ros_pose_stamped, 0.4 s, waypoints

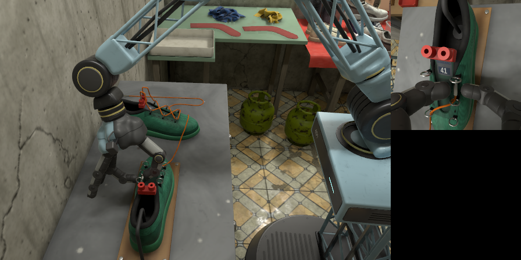R 662 203 94, -33 26 -91, 94 15 -30, 15, tips 0 -20 158, 30 122 159, 0 18 161, -30 123 159. Camera 481 700 701, 7 -75 -65, -99 -10 1
pose: {position: {x: 0.6624, y: 0.2034, z: 0.0939}, orientation: {x: -0.653, y: -0.726, z: 0.012, w: 0.214}}
gripper: {position: 0.0149}
thumb: {thumb_x: 0.0000, thumb_y: -0.0203, thumb_z: 0.1579}
index: {index_x: 0.0303, index_y: 0.1220, index_z: 0.1591}
middle: {middle_x: 0.0000, middle_y: 0.0178, middle_z: 0.1605}
ring: {ring_x: -0.0303, ring_y: 0.1229, ring_z: 0.1587}

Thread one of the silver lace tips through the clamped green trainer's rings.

pose: {position: {x: 0.6627, y: 0.1973, z: 0.0928}, orientation: {x: -0.665, y: -0.725, z: 0.050, w: 0.172}}
thumb: {thumb_x: 0.0000, thumb_y: -0.0200, thumb_z: 0.1581}
index: {index_x: 0.0303, index_y: 0.1240, index_z: 0.1573}
middle: {middle_x: 0.0000, middle_y: 0.0181, middle_z: 0.1605}
ring: {ring_x: -0.0303, ring_y: 0.1258, ring_z: 0.1558}
